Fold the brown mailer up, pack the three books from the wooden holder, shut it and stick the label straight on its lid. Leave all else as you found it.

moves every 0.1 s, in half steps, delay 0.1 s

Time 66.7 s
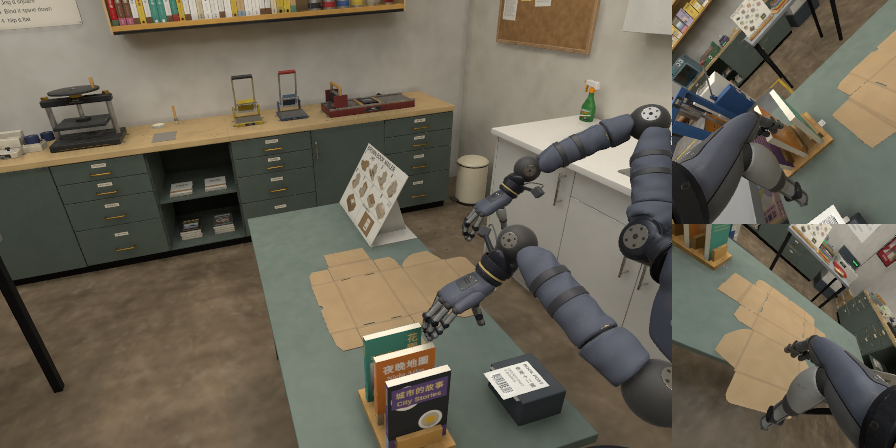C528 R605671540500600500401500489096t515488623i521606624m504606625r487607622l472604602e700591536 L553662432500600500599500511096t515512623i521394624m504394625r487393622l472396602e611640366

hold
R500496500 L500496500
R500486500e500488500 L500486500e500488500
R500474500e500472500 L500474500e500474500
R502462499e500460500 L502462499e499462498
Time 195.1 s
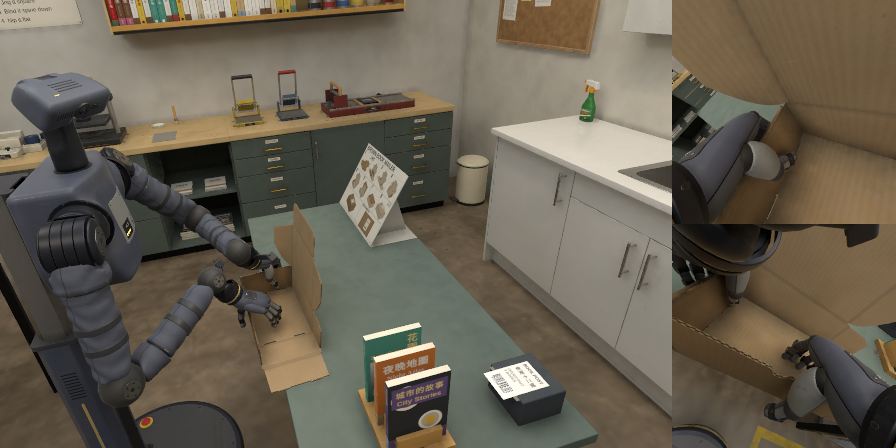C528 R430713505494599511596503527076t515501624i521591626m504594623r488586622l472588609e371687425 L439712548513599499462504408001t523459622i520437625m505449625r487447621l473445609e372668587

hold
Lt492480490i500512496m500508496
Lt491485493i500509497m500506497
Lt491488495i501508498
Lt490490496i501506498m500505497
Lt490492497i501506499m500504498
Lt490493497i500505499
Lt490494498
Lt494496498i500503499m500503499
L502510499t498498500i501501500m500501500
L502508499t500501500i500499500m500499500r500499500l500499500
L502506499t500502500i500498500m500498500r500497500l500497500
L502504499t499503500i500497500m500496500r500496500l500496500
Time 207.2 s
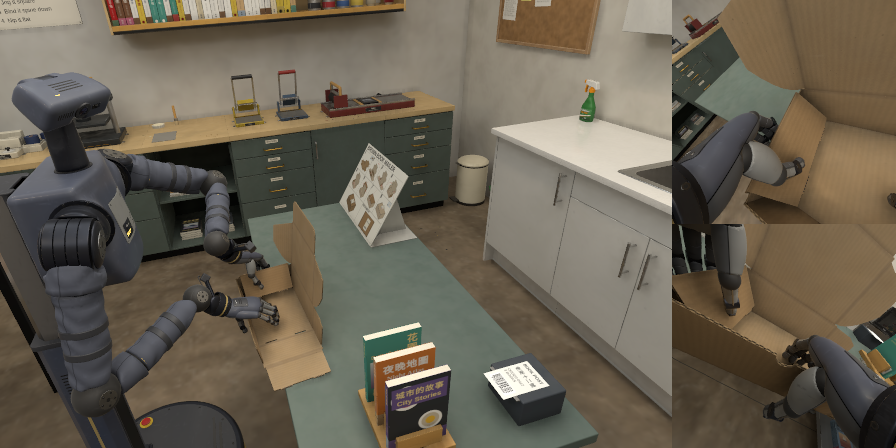C528 R430716505518597519594478527078t515500625i521593625m505593625r488594622l472594607e361685419 L428705542519597487461495408037t529473624i520419625m504424625r487423622l473422610e387641600

R501522495492502526500t500501499m497499502 L498504508491504505500t486489497m500501500
R503522493492502526500m496498502 L500504507490502503500t487488496i501508499
R501522495490502527500 Lt487487496m500502499
R501522495489502525500 Lt489485496i501509500
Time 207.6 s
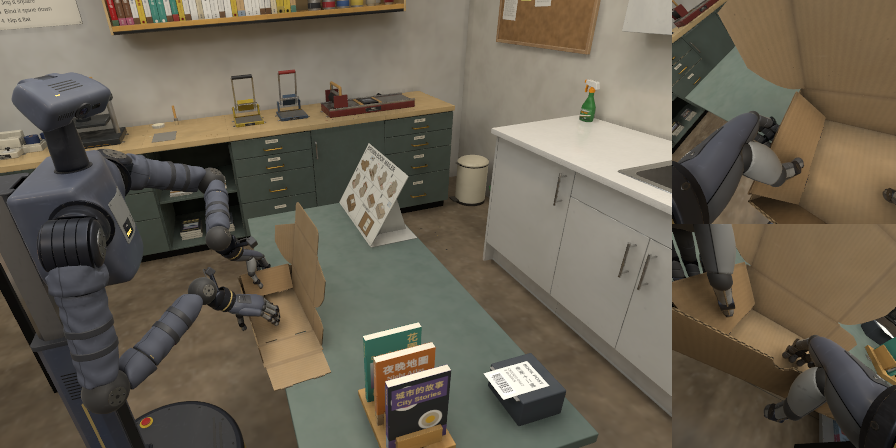C528 R430715505508598516595488527078t515501624i521593625m505594625r488594622l472594607e364686421 L428705543517596480460488409036t527473624i520419625m504424625r487423622l473422610e384640603

R500522493489502525500 Lt489484496
R500522493490502527500 Lt489483495i501510499
Rm497496502 Li501511499m500501500
R499528491493502516500t500500501 Lt490482495i501512499
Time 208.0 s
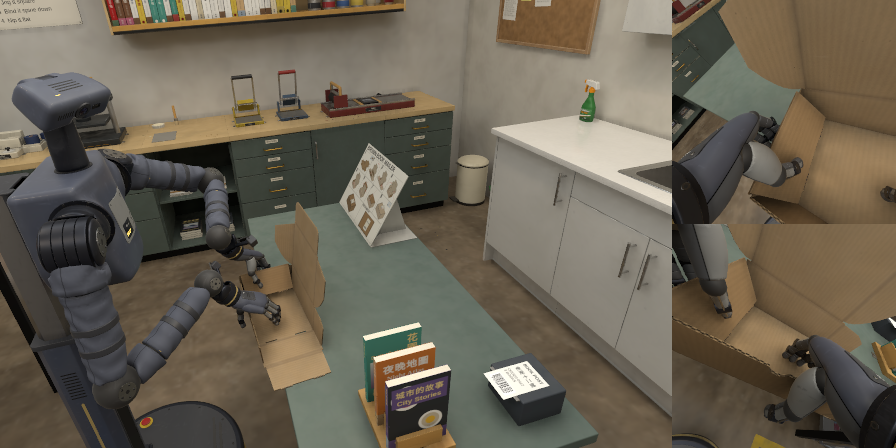C528 R430713506497599513596499528079t515500624i521593625m504595625r488594622l472594607e369687425 L427705542517596479460487409035t527472624i520419625m504426624r487423622l473422610e384640604

R498528492 Lt490481494m500501500
Rm497495502 Lt490480494i500513499m500501500
Lt490479493m500501500
Rt501502500
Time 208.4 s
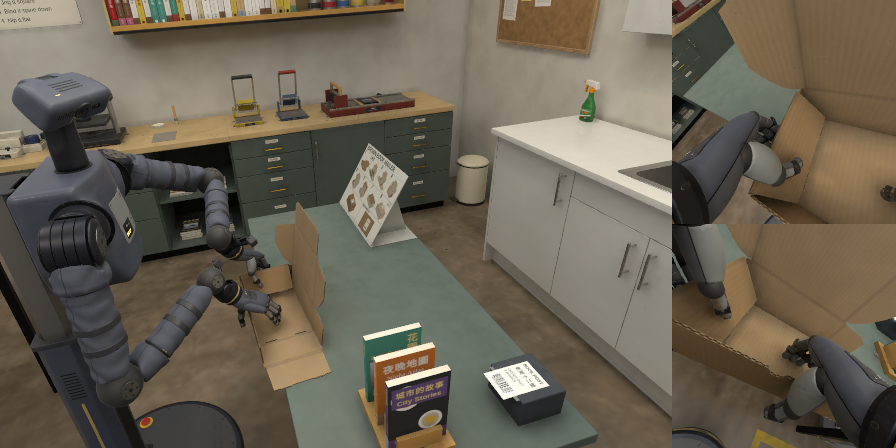C528 R430713506496599512596501528079t515500625i521593625m504595625r488594622l472594607e370687426 L428705542517596479460487409033t527472624i520419625m504427624r487423622l473422610e384640604

Rm497494502 Lt491477492i501515498m500501500
L500504507t491474490i501519497m500504499r500503500l500503500
L502504508t491473490m500505499
L506504510500502500500t491472490i501519497r500503500
Rm497493502 L506504510501500497500
L509504511i501519497
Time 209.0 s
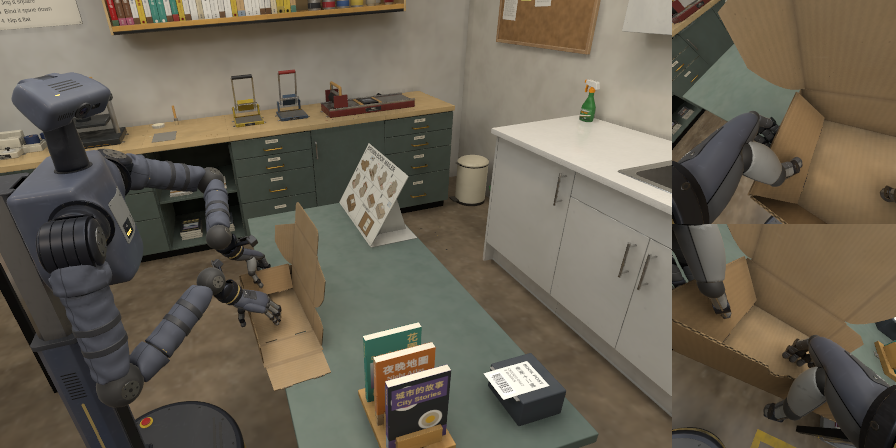C528 R430713506496599512596501528078t515501624i521593625m504595625r488594622l472594607e370687426 L428705543517596479460487409030t526471624i520420625m504432623r487426622l473424610e384640604

Rt500499500 L512504512502500499500t493471489e502492503
L512504512502500499500
Rm497492501 L512504512503500498500
Rt499500500m497491501 L512504512502500496500t493473490i501516497m500499500
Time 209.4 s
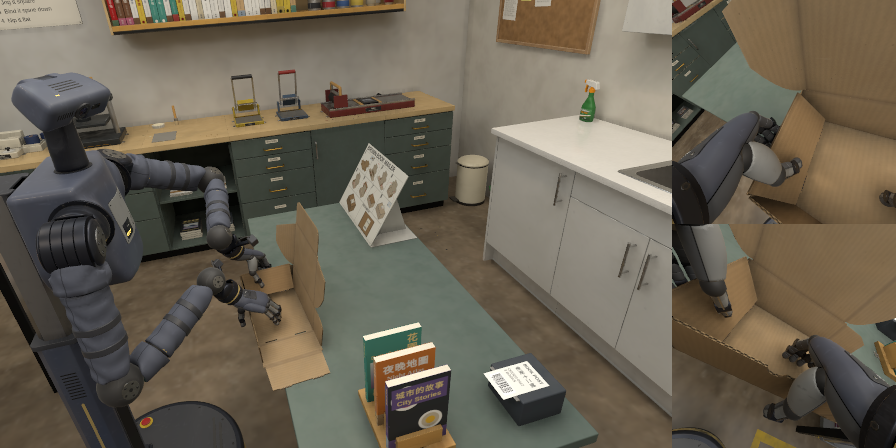C528 R430713506496599512596501528079t515500624i521593625m504596625r488594622l472594607e370687426 L429705543519596479460488409030t525472624i520421625m504432623r487426622l473424610e384640604

L513504513t497478492i501514498
L513504513503498498500t497490498i501506500m500500501
Rm498489501 L513504513503498498500t501500500i500499500m500501500r500499500l500499500
L513504513502498496500t500501500i500497500m500499500r500498500l500498500
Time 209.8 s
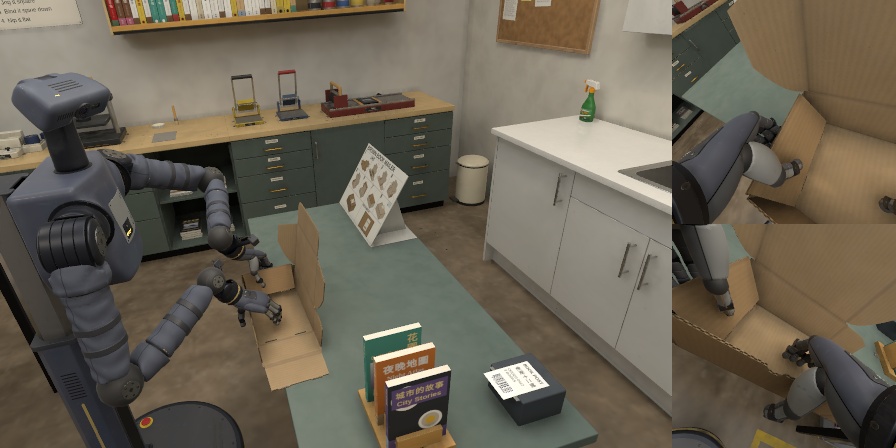C528 R430713506496599512596501528080t515500624i521593625m504596625r488594622l472594607e370687426 L430705544521596480461489409033t525474624i520422625m504431624r487426622l473424610e384640604

Rm498488501 L513504511t500497499i500498500m500501499r500501500l500501500
R497528490m498487501 L511504507502498499500t499497499i500498500m500499500r500499500l499500500
Rm498487502 L511502507502498499500t499498499i500496500m500497500r500497500l500498500
L510502508502498496500t494507500i500495500m500492501r500494500l500494500
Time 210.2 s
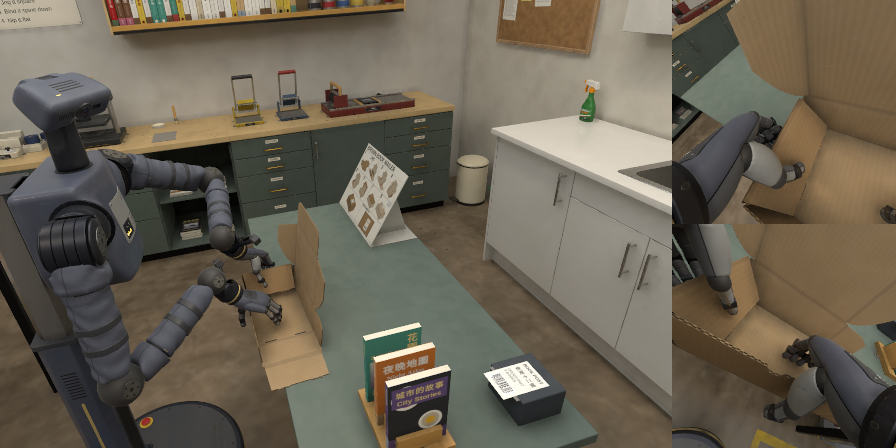C528 R431713506495599512596501528079t515500624i521593625m504596625r488594622l472594607e370687426 L432705545523595480461490408039t526479625i520419625m504431623r487426622l472424610e384640604

Rm498487502 L510502508t491506500i501499500m500493502r500497500l500497500
Rm498487501 L510502505500500496500t489509499i501498500m500491501r500495500l500495500
Rt499501500m498486501 L510502505500502496500t488506499i501500500m500494501r500497500
L508502505499504494500t488509499i501498500m500492501r500494500l500494500
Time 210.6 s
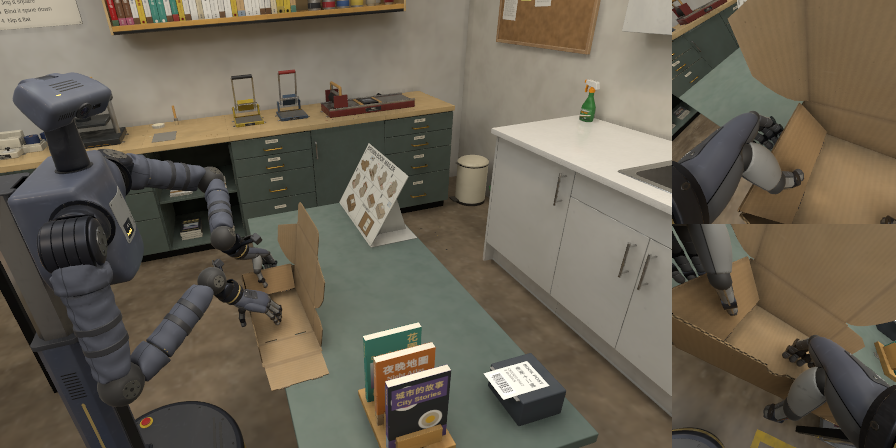C528 R431713506496599512596501528079t515500624i521593625m504595625r488594622l472594607e370687426 L434705546526594480461491408055t519488624i520416625m504421625r487420622l473418610e384640604

L508500505498504492500i500501500m500496500r500496500
L508500505495506491500t492507499i500497500m500494500r500494500l500495499
L509498504494508490500i500498500
Rm498486501 L510498505496508489500t496505499i500495500m500494500r500495500l500496499
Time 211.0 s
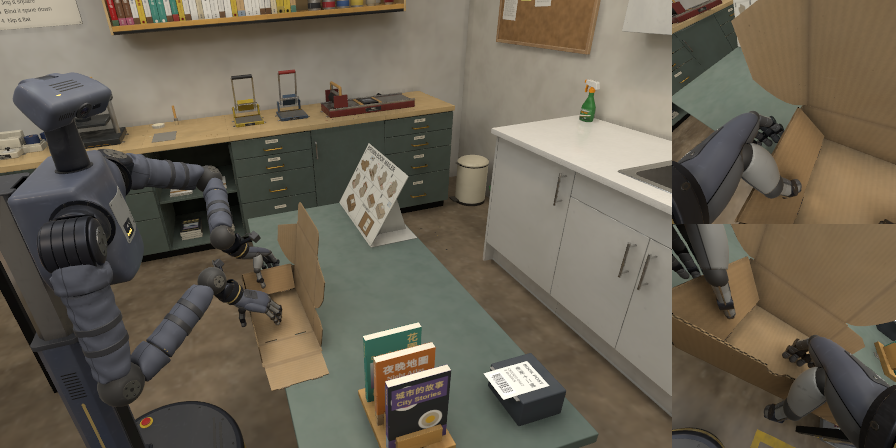C528 R431713506496599512596501528079t515500624i521593625m504595625r488594622l472594607e370687426 L436704547531592477458491410069t511498623i521414625m504414625r487413622l473411609e382639606

L510498505496508489500t498503500i500496500r500496500
Rt500501500m499485501 L510498505494508490500t500504500i500494500m500495500r500495500l500496498
Rt500501501 L510498505494508490500i500496500e486490515
L510500505494508490500t502503500i500495500m500495500r500495500l500495498
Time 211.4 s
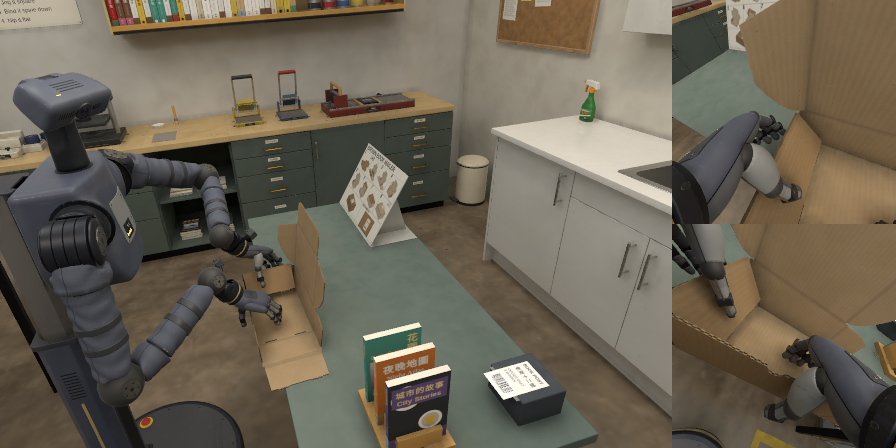C528 R431713506496599512596501528078t515500624i521593625m504595625r488594622l472594607e370687426 L438704548537588471452491413081t510504623i521408625m504408625r487408622l473408608e378639610

L512498504494508490500t502501501
Rt500501500 L512498504494508490500t503504501i500495500m500494500r500495500l499493497
Rm498484501 L511496503494508490500t502501501i500497500m500497500
L511498503492508491500t502503499i500496500m500495500r500495500l500496498
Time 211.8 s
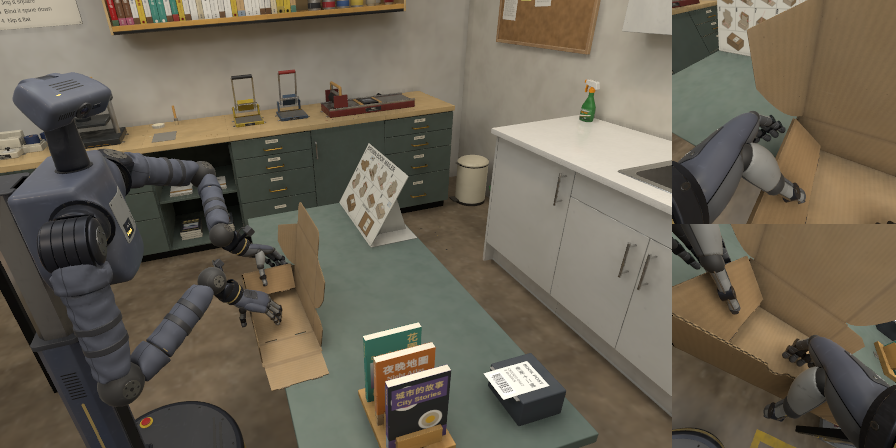C528 R431713506496599512596501528078t515501625i521593625m504594625r488594622l472594607e370687426 L440703549541584465446492416092t514510624i521402625m504402625r487402622l472402606e375637613

L511498503492508491500i500496500m500496500r500495500l500497498
L514496503491512489500t501502499m500495500r500495500l500497498
L513496502489516486500t500499501i500500501m500499500r500500499l500499500
Rt501500500 L512498497487522487500t500497501l499498499
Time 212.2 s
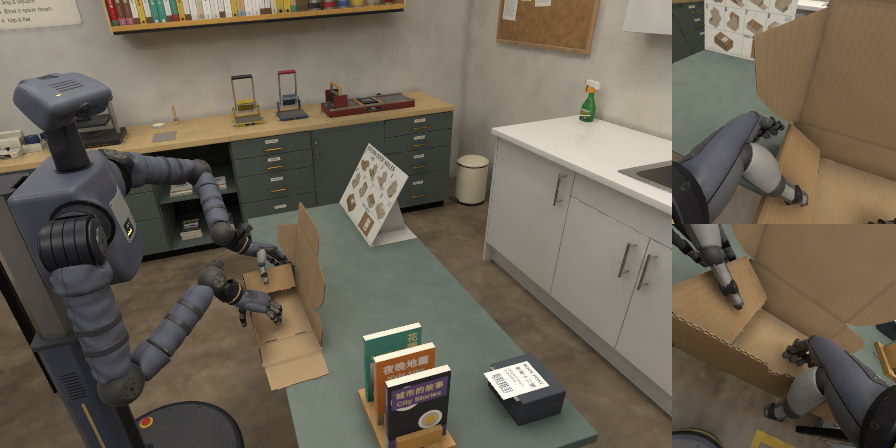C528 R431713506496599512596501528078t515501625i521593625m504594625r488594622l472594607e370687426 L442702549545578456439491421096t516512623i521397625m504397625r487396622l473401605e371636616

L511500491487528487500t499493502m500503500r500501500l499500500
L507500489488528488500i500501499m500504500r500503500
L503500489490522492500t499493501i500497499m500505500r500505500
Rt499501499m499484500 L501498486494514494500t499490502i501501500m500501500l500502501
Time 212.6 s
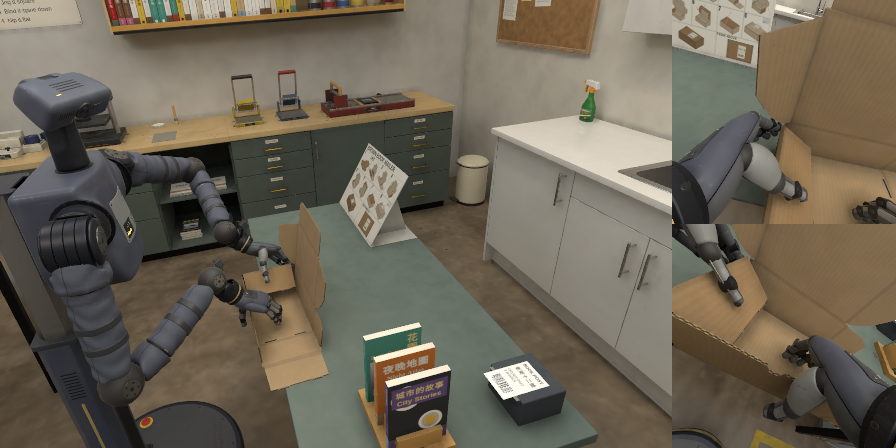C528 R431713506496599512596501528078t516500625i521593625m503593625r488594622l472594607e370687426 L444701547542570442425491434093t516507624i519399625m504401625r487400621l472400605e364635619

L499500487496510498500e487510501
Rm500487501 L498500489
L499500491499504498500
Rm500489501
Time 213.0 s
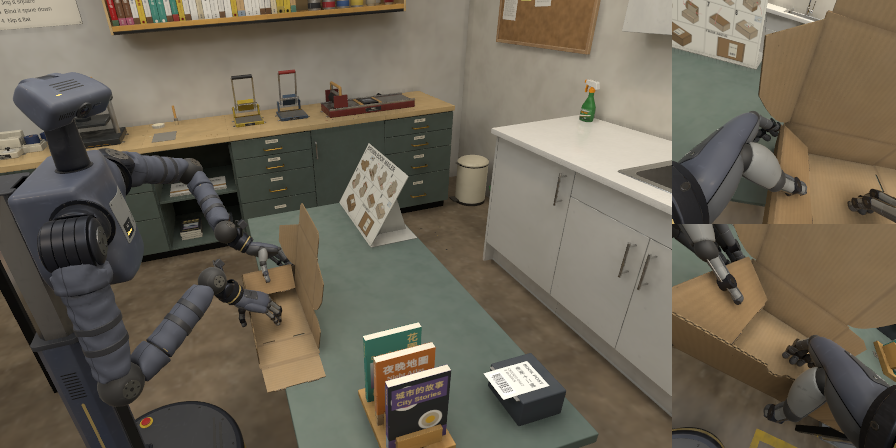C528 R431713505496599511596501528076t515501624i521593625m503591625r488594622l472594607e370687426 L443701546541568439422491438087t517501626i519397625m504401625r487403621l472402606e361636620

hold
Rt499500501m501490502
hold
Rm501491502
L503500493
Rm500492501 L505500497500504500500
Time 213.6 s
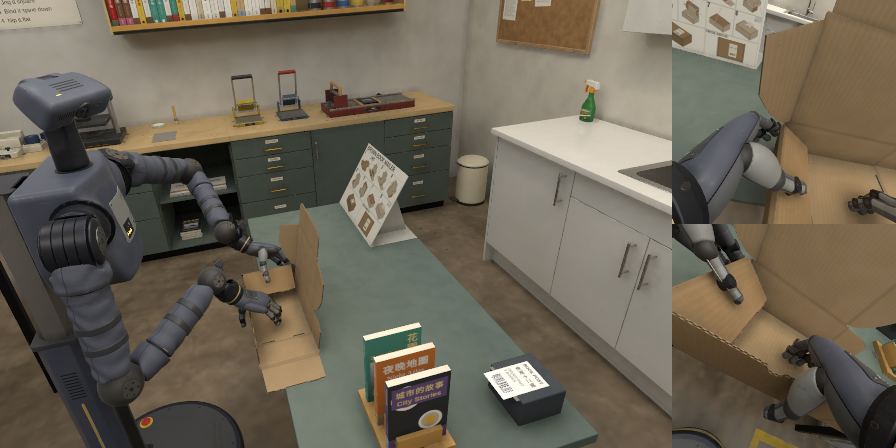C528 R431713505496599511596501527077t515499624i521593625m503591625r488594622l472594607e370687426 L443701546541567438422491438087t518501626i519397625m504401625r487403621l472402606e361636620

L509500499t498499500r500499500
L510500501499504503500t497504499i502501500m500498500r500496500l500498499
Rm501492502 L511500503t497507499i502499500m500496500r500494500l500496498
Rm501493502 L512502504500504500500t497507498r500495500l500496498
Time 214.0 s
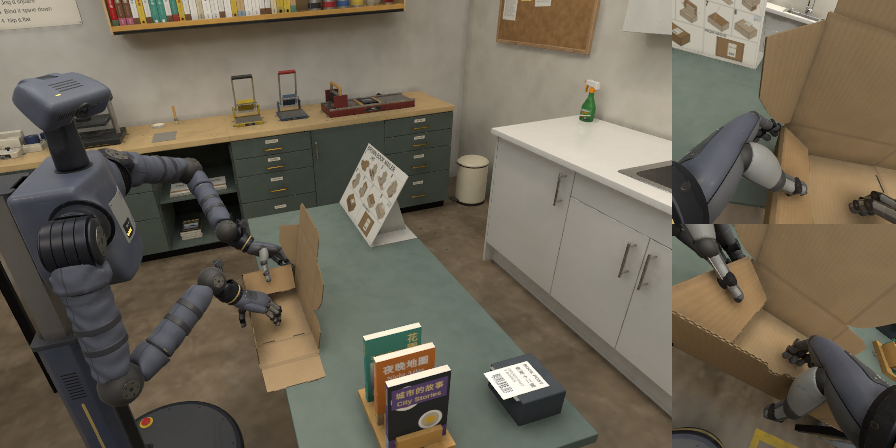C528 R431713505496599511596501527077t515500625i521593625m503592625r488594622l472594607e370687426 L444701547539568438422490439088t518503625i519399626m504401625r487402621l472402605e362636620

L510502505500504500500t497507498i502495499m500496500r500495500l500496498
L510502508501504502500i501497499r500497500l500498499
Rt500501500m500494502 L510502505500510500500
L512502500496518498500t497498501i500501500m500502500r500502500l500501501
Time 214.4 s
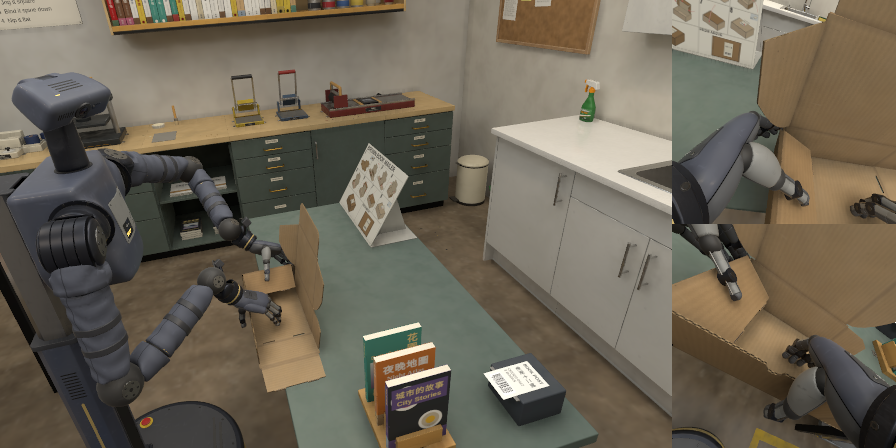C528 R431713505496599511596501527077t515500625i521593625m504592625r488594622l472594607e370687426 L445701548537568437420489441096t517513623i521397625m504396625r487395621l472397603e362634621

L511502496497524495500t498493502m500502500
Rm500495502 L509502492498526497500t498485504i500504502m500503501r500504500l500503502
L502502492499518498500t498474505i500509502m500506501r500505500l500503502
L499502494t498464503i501517503m500509501
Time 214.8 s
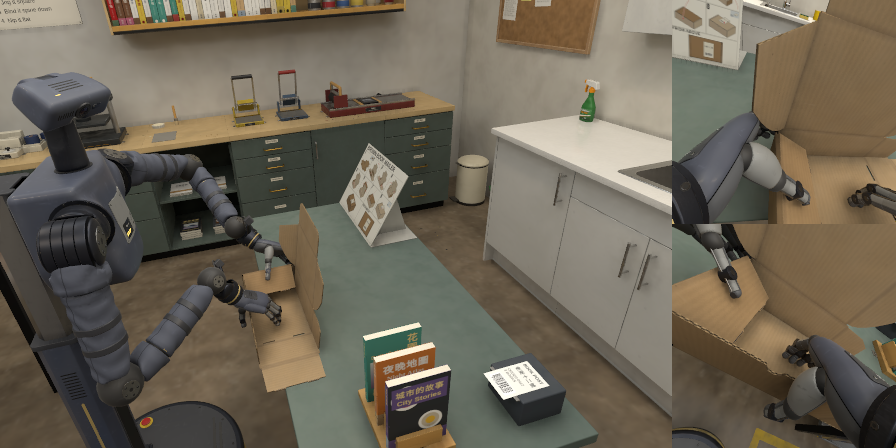C528 R431713505496599511596501527077t515501625i521593625m504592625r488594622l472594607e370687426 L447701547529566431412490454096t518510624i520398626m504397625r487397621l472398604e362633621

Rm500496502 L494502494500500500500t497470501
L494504494t497477498i501515501m500507499r500504500l500503502
L495504499498498501500t498486497i500510499m500506499r500505500l500504502
Rm500497502 L495504499499498503500t498479490i500525494m501523497r500510500l500509504e501496502
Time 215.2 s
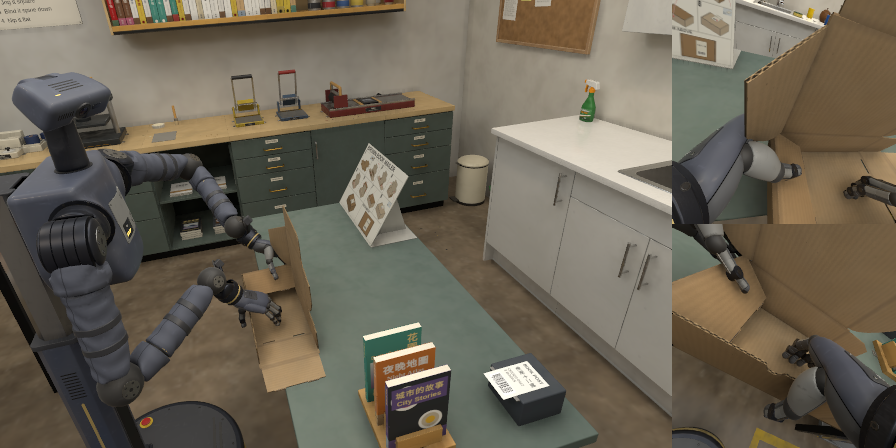C528 R431713505496599511596501527077t515501625i521593625m504592625r488594622l472594607e370687426 L446700546528566430411490455052t519477627i521413628m504407626r487402621l472401605e362633621

L495504499t497491494i500519496m500519498r500517500l500515503e503496501
Rt500501500 L496502498500500500500t496502498i500513498m500513499r500521500l500519502
Rm499499503 Lt495511502i500505499m500506500l500514500
Lt495511502i500502500m501504500r500499500
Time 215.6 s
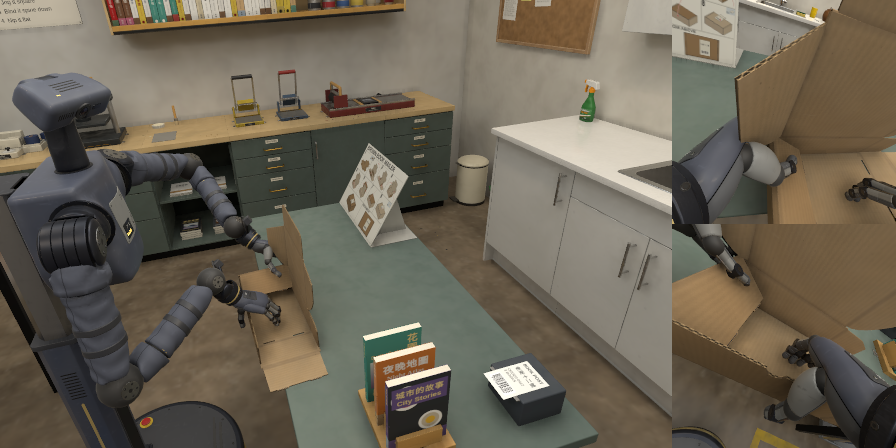C528 R430713505495599512596501528078t514499624i521593625m505591625r488594622l472594607e369687425 L445700546529566430412489454030t520467622i521424625m503420625r487417622l473419610e362632622

Rm499500502 Lt496510502r500499499
Rm499501502 Lt497508501i501500500m500502500
R498528497t502503500m499502502 Lt498507501r500499500
R495504499497498511500m498502502 L498504497i500501500
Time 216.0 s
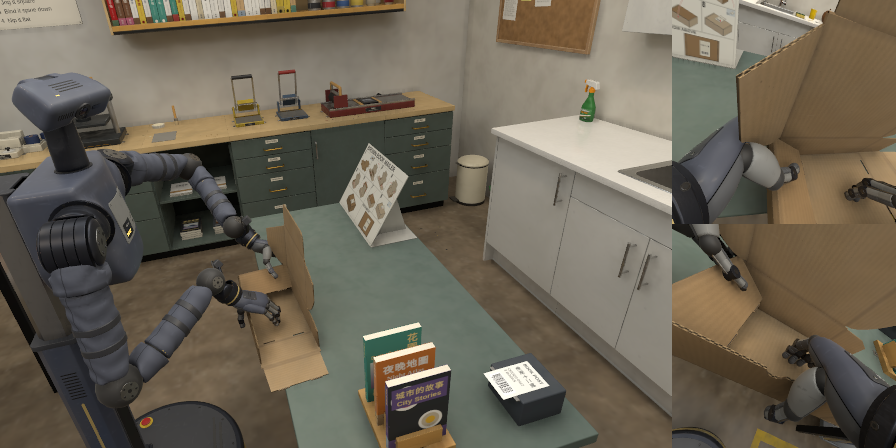C528 R430713505496599512596501528078t514499624i521593625m505591625r488594622l472594607e369687425 L445700546529566430412490454041t518477624i521423625m504420626r487416621l472425609e362632622

R493474500502492511500m498503502e520496498 L499504498t498504500i499500500
R492450510507492508500t501501501e524498504 Lm500502500
R491436520510494505500m501500499e520500518 L497502499503500501500
R486438532513498506500t499499500m501500498e521502527 L496502500t497501500
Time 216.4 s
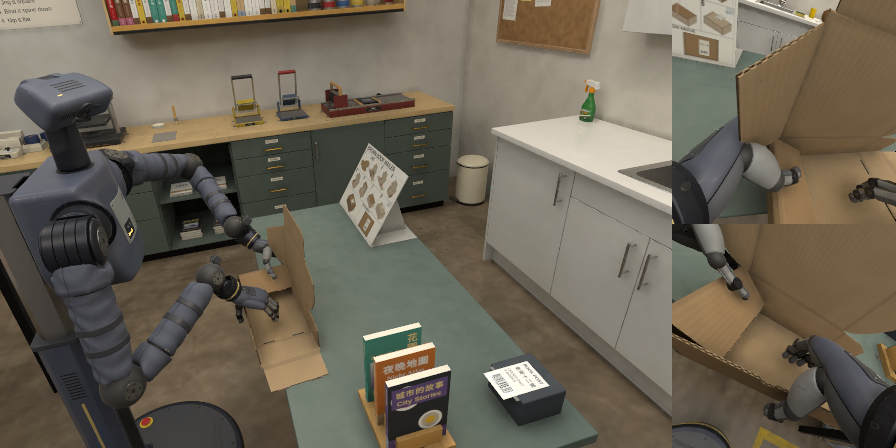C528 R429708506492599514595503532076t516502624i521593625m503594627r488594622l472594607e372687425 L445701546528565430412489454046t518482624i521423625m504420626r487415622l472425609e362632622

R484444540516500507500e534498522
R483458550516500507500e534498522
R481474558516500507500t500499500e534496522 Lt497500500
R479492562516500507500e537494515
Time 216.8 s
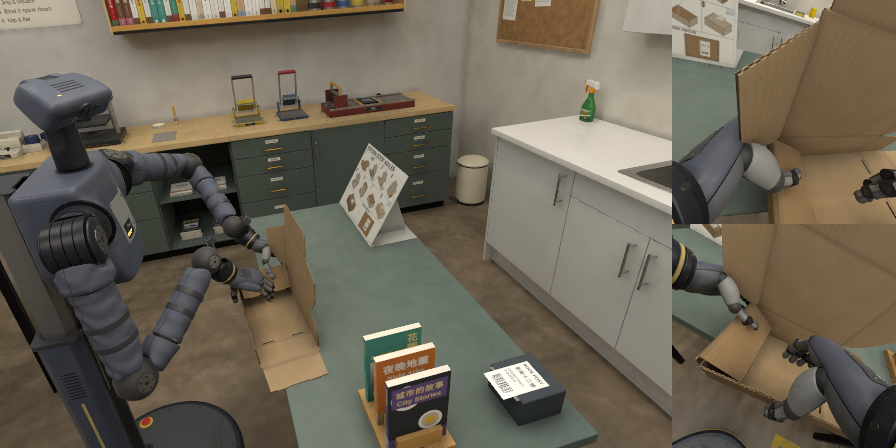C528 R425696514487596525594504533077t515501624i521593625m504593625r488594622l472594607e378687430 L445701546528566431412489454048t518484624i520422625m504420626r487415622l472425609e362632622

R481510558512502504500e538492505
R488524542515502505500e516494492
R496530521517500506500
R499522505515500505500 L500502500
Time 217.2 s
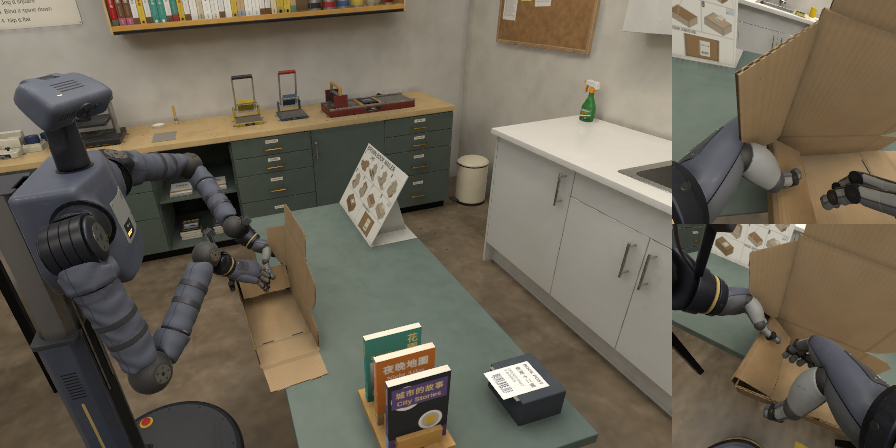C528 R421696527484592535594504533078t515500624i521593625m504593625r488594622l472594607e384685432 L445701546528566431412489454048t518484624i520422625m504420626r487415622l472425609e362632622

R499510498
hold
hold
hold
